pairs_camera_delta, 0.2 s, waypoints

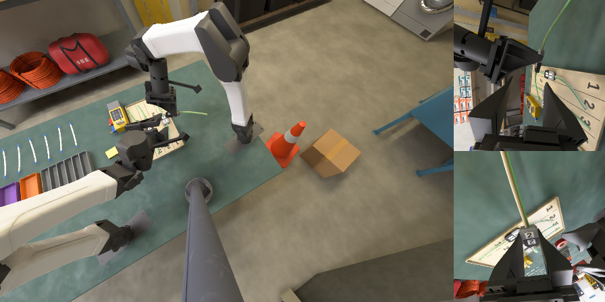R -215 -163 627, -19 67 72, 22 75 -63, 31. L -237 -107 565, -16 -75 65, 5 65 76, 60. Camera 619, 0 -36 -93

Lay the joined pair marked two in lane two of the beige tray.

R: position x=-19 y=+2 z=-2 rotation rx=+3.6 ry=+7.3 rz=+13.1 grip=-10 | L: position x=-33 y=+21 z=-29 rotation rx=-0.3 ry=+0.2 rz=+3.5
